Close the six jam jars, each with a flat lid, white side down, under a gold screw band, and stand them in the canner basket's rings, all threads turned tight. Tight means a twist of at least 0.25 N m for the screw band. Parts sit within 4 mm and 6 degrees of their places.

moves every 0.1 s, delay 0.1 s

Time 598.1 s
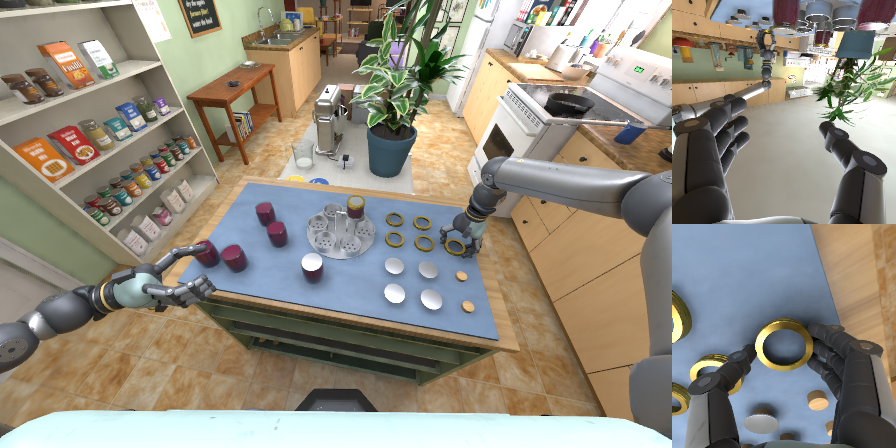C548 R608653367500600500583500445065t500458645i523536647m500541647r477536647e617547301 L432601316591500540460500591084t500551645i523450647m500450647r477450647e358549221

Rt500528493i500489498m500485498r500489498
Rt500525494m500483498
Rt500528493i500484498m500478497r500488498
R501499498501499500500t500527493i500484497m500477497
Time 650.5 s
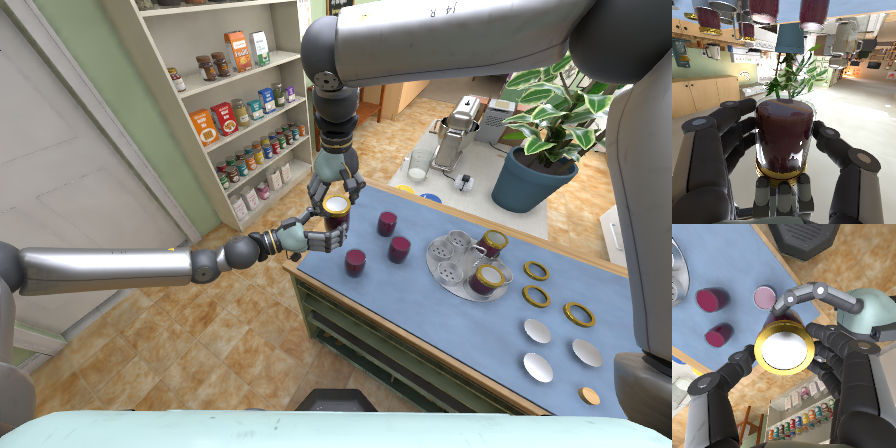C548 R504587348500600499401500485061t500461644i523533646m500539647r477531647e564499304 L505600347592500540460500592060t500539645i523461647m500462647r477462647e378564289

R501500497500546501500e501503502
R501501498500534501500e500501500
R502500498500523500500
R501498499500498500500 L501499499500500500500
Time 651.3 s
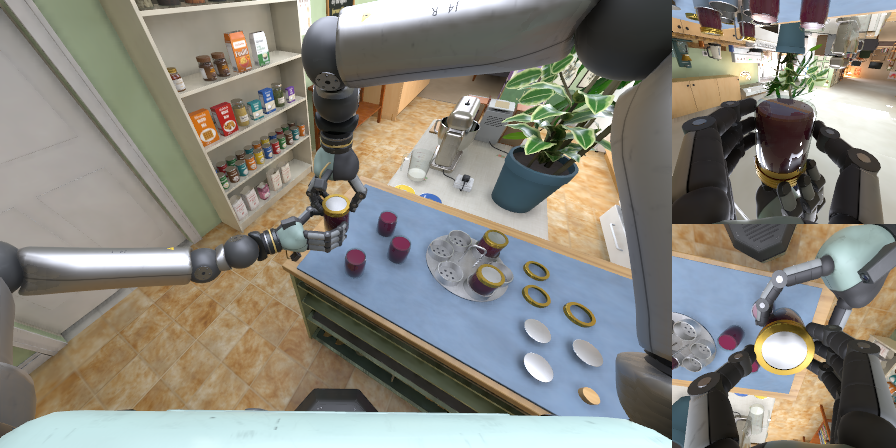C548 R504587348500600500404500528061t500461644i523533647m500539647r477531647e564498304 L505600347592500539461500592060t500539645i523462647m500462647r477462647e378564289

L501499498t500482497i500510499m500510499r500510499
L500499498t500492500i500504500m500504500r500504500
Lt500501500i500499500m500499500r500499500
Rr500485496 L499499497
L495499496i500499500m500499500r500499500
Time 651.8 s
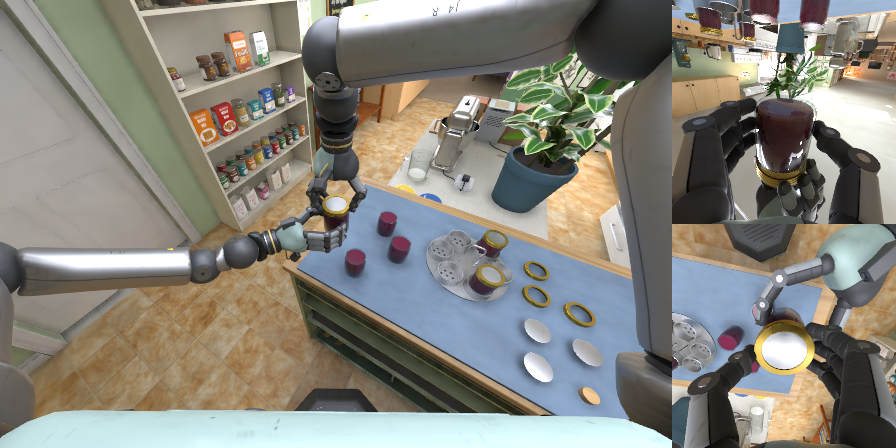C548 R504587348500600500404500528061t500461644i523533647m500539647r477531647e564498304 L504600347592500539461500592063t500541645i523461647m500461647r477461647e377564289

R503498498 L489500493t500501500m500499500r500499500
R508499500500499500500 L479500489t500502500i500498500m500498500r500498500
R515501502500497500500 L470500484t500506500i500495500m500495500r500494500
R528503506500494500500 L461500481t500509500i500491500m500492500r500491500
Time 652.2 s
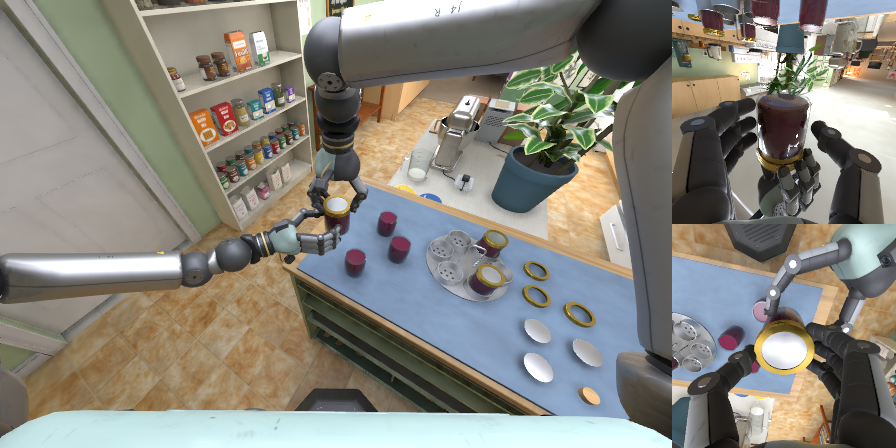C548 R507588349500600499403500526061t500461644i523533647m500539647r477531646e567498304 L495600343592500540460500592067t500543645i523458647m500458647r477458647e371562281

R540505509500492500500 L456500478t500509500i500492500m500492500r500492500
R548506512500490500500 L454500477
R551507513500489500500 L455500478500500500500
R552508513501489500500 L454500478
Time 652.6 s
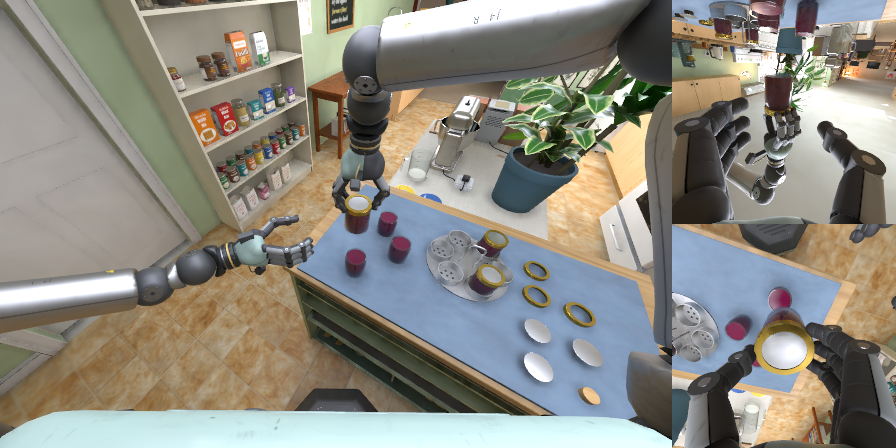C548 R523590354500600499401500514061t500461644i523533647m500539647r477531646e579500303 L478601336592500540460500592082t500551645i523451647m500451647r477451647e362558261

R552508513501489500500e525502495 L453500478
R551508513500490500500 L454499478
R552507513500490500500e524510498 L452499478
R553508512500489499500e523513499 L453500478500500500500
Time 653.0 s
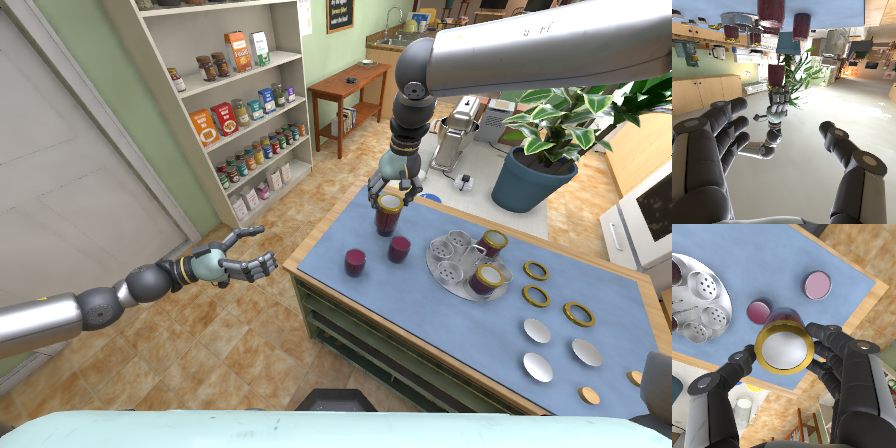C548 R545595360499600500400499498061t500461644i523533647m500539647r477531646e591502301 L457601327592500540460500592083t500551645i523451647m500451647r477451647e357553240

R552508513500489499500 L455500478e500493460
R551508513500489500500e518513499 L460499480e502495466
R551508513500489500500 L466499484e503497476
R552508513501489499500e516515501 L476499488
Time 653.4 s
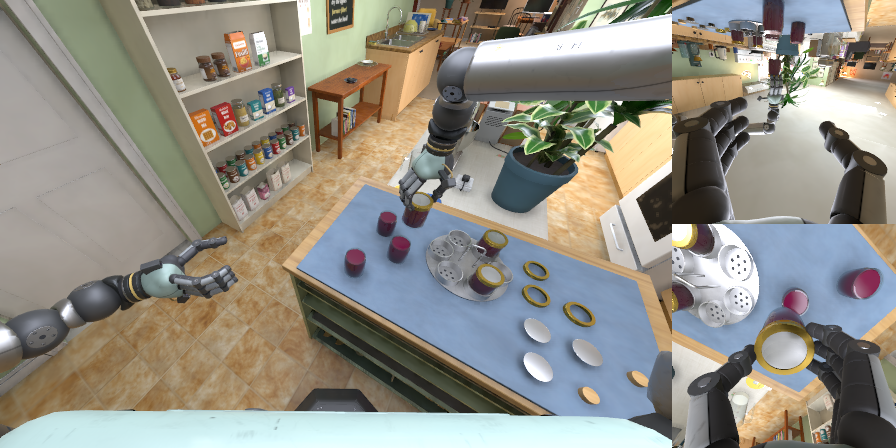C548 R570600367499600499402499480061t500461644i523533647m500539647r477531646e600507300 L436601318592500540460500592083t500551645i523451647m500451647r477451647e358550224

R551507513501489499500e514516501 L486499493
R552509513500489500500 L494499496
R551508513500489500500e506515504
R549507512500489500500
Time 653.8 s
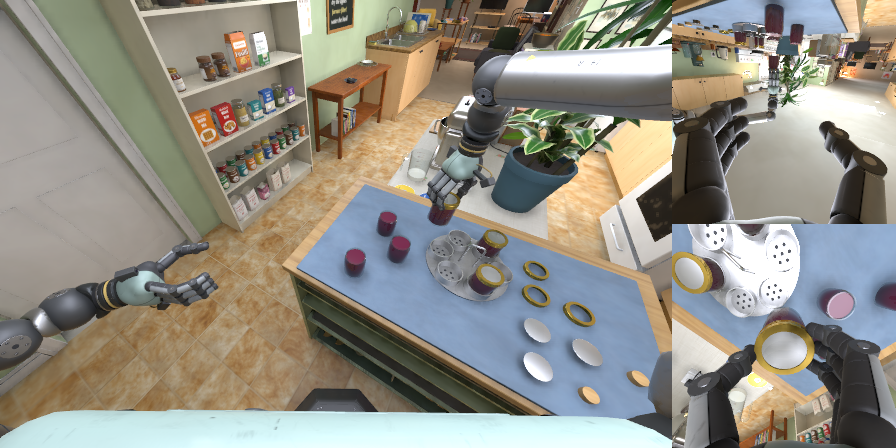C548 R589603372499600500406499466061t500461644i523533647m500539647r477531646e605514301 L432601317592500540460500592083t500552645i523451647m500451647r477451647e358549221

R544506510500490500500
R533504508501493499500e499514507
R523502505501495499500
R513500502
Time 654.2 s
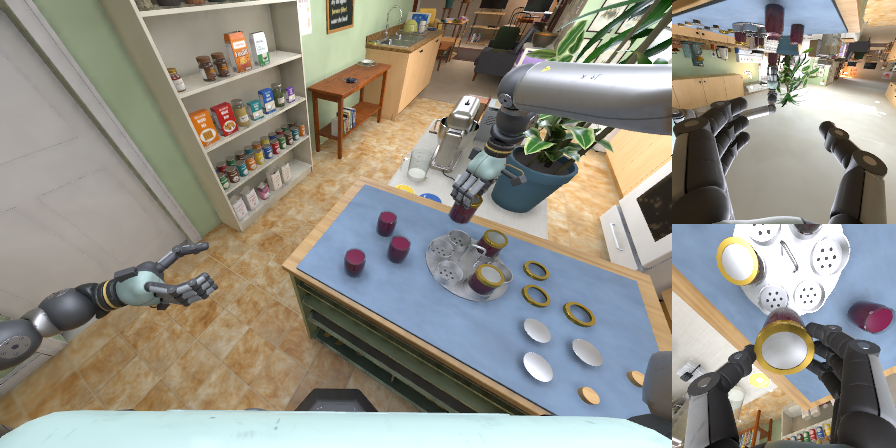C548 R606607377500600500411500454061t500461644i523533647m500539647r477531646e605519303 L432601317592500540460500592083t500552645i523451647m500451647r477451647e358550221

R506499500500498500500
R502498499
hold
L500499499
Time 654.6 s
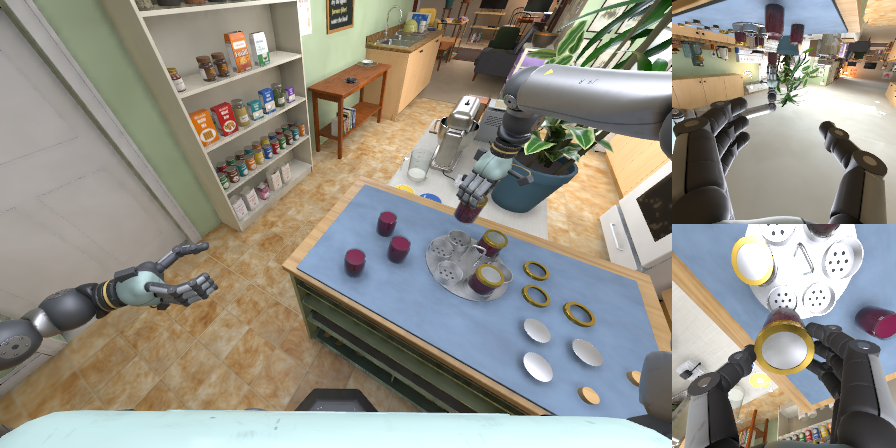C548 R609607377500600500413499452061t500461644i523533647m500539647r477531646e605520303 L432601317592500540460500592083t500552645i523451647m500451647r477451647e358550221

hold
hold
hold
R500498498
R499498498
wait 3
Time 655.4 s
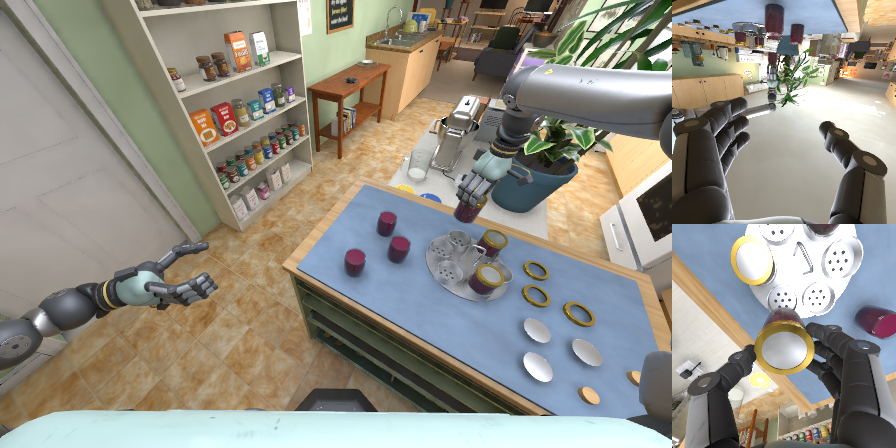C548 R609607377500600500412500452061t500461644i523533647m500539647r477531646e605520303 L432601317592500540460500592083t500552645i523451647m500451647r477451647e358550221

R503501494
R506507489
R508518485
R509528485e519519494
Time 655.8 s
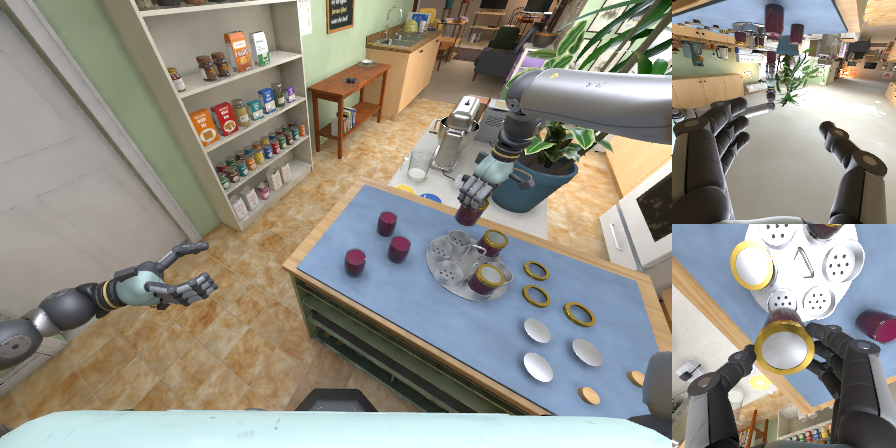C548 R611611374500600500412500452061t500461644i523533647m500539647r477531646e610521301 L432601317592500540460500592083t500552645i523451647m500451647r477451647e358550221

R507536490
R503540495
R500536499e502527506
R499530499t500521497i500488498m500487499r500488497
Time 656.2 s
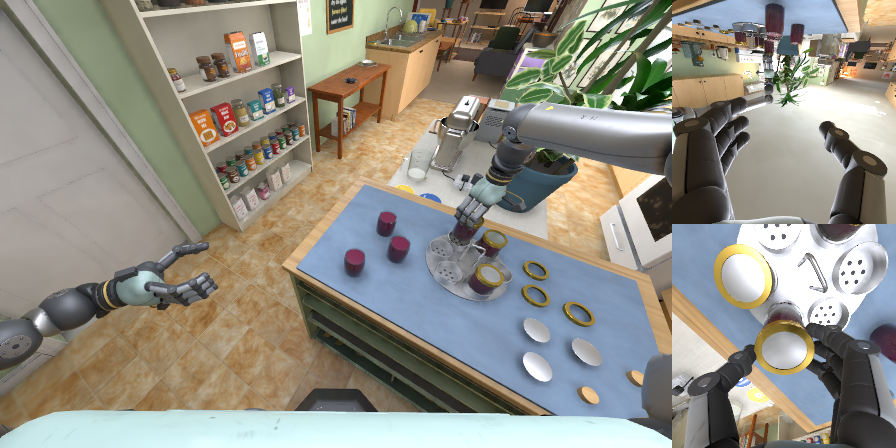C548 R612628372500600500412499452061t500461644i523533647m500539647r477531646e614532301 L432601317592500540460500592083t500552645i523451647m500451647r477451647e358550222

R500519498t500507499i500496499m500496499r500496499
R500510497t500499500i500501500m500501500r500501500
R500503498
Ri500501500m500501500r500501500
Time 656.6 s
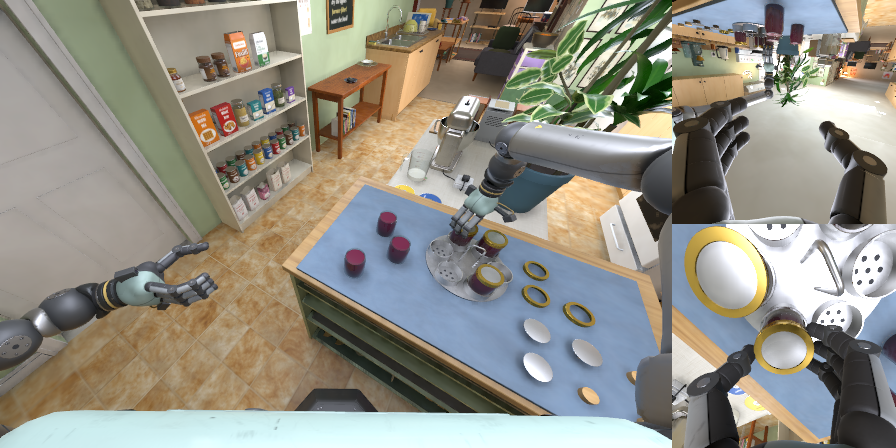C548 R612635372500600500412500452064t500459645i523534647m500541647r477532647e614536302 L432601317592500540460500592083t500552645i523451647m500451647r477451647e358550222

R500499499t500500499i500501500m500501500r500501500
Rt500498500i500503500m500503500r500503500
Rt500494500i500510500m500506500r500509500
Rt500491500i500513500m500508500r500514500
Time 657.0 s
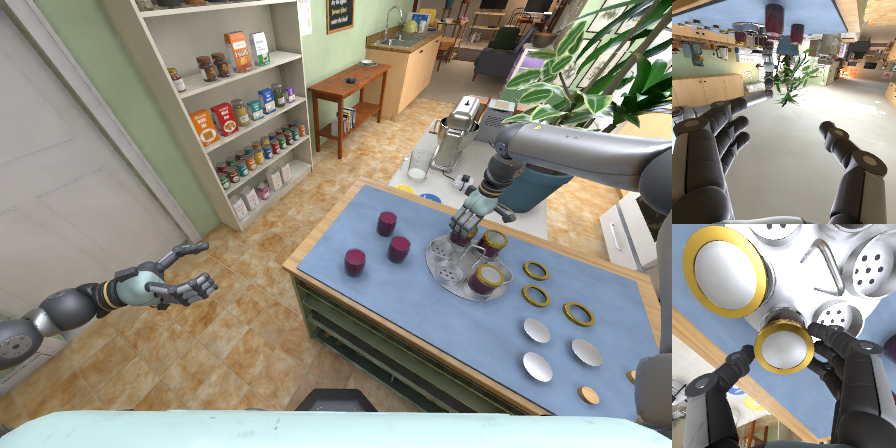C548 R612635372500600500412500452069t500457644i523537647m500543647r477535647e614536302 L432601317592500540460500592083t500552645i523451647m500451647r477451647e358550222

Rt500494500i500509500m500505500r500511500
Rt500498500m500502500
Rm500499500
R500496499500494500500m500498500
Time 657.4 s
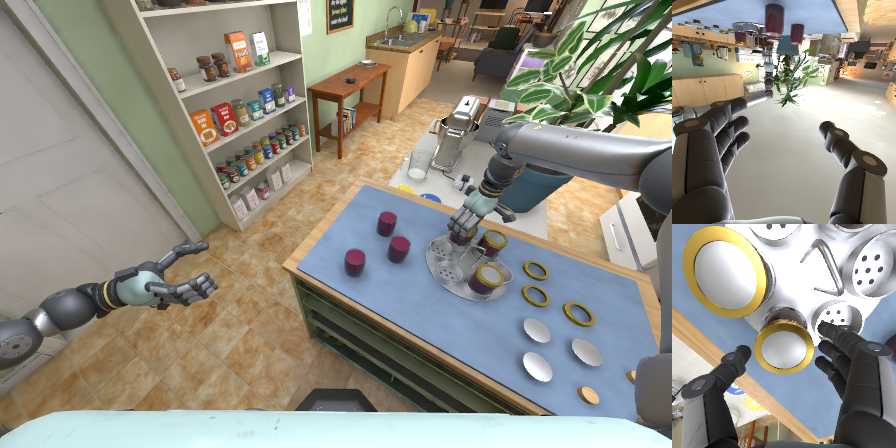C548 R612634372500600500412500452079t500452645i523546647m500548647r477546647e614536302 L432601317592500540460500592083t500552645i523451647m500451647r477451647e358550222

R500491498500487500500t500502500i500499500m500499500r500499500e500500500
R500485498500479500500t500503500i500497500m500496500r500497500
R501481498500473500500t500504500i500498500m500498500r500498500
R501479499500470500500t500501500i500499500m500499500r500499500
